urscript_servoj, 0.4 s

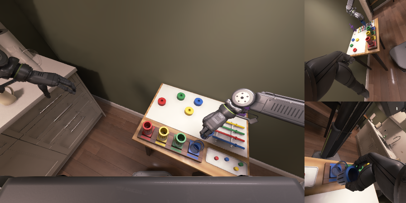R joints 72 77 -98 118 112 -65 -91, 321 -257 1042, 2 -2 -100, -51 86 -2, 43, tips 13 9 105, 20 64 105, 5 65 105, -8 34 48, -18 34 43. L joints -48 98 40 95 130 -68 -74, 437 391 1168, 0 1 -100, -26 97 1, 81, tips 13 10 103, 18 -89 104, 3 -90 105, -11 -90 102, -24 -88 86. Torso joints 901. Base. Head 0 55. Camera 125 0 1560, 57 0 -82, 0 -100 0
servoj([1.2652, 1.3387, -1.7100, 2.0615, 1.9580, -1.1408, -1.5892]) # right
rq_move(119) # right
set_thumb([0.013, 0.009, 0.105]) # right
set_index([0.020, 0.064, 0.105]) # right
set_middle([0.005, 0.065, 0.105]) # right
set_ring([-0.008, 0.034, 0.048]) # right
set_little([-0.018, 0.034, 0.043]) # right
servoj([-0.8400, 1.7191, 0.7037, 1.6611, 2.2724, -1.1801, -1.2908]) # left
rq_move(0) # left
set_thumb([0.013, 0.010, 0.103]) # left
set_index([0.018, -0.089, 0.104]) # left
set_middle([0.003, -0.090, 0.105]) # left
set_ring([-0.011, -0.090, 0.102]) # left
set_little([-0.024, -0.088, 0.086]) # left
set_torso([0.901])
set_base([0.000, 0.000, 0.0000])
set_head([0.0004, 0.9602])

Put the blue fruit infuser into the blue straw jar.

servoj([1.2571, 1.3262, -1.7390, 2.2075, 1.8904, -1.1605, -1.5806]) # right
rq_move(167) # right
set_thumb([0.014, 0.033, 0.100]) # right
set_index([0.018, 0.052, 0.102]) # right
set_middle([0.005, 0.054, 0.102]) # right
set_ring([-0.009, 0.035, 0.047]) # right
set_little([-0.018, 0.035, 0.043]) # right
servoj([-0.8417, 1.7202, 0.7031, 1.6603, 2.2734, -1.1782, -1.2921]) # left
set_base([0.000, 0.000, 0.0002])
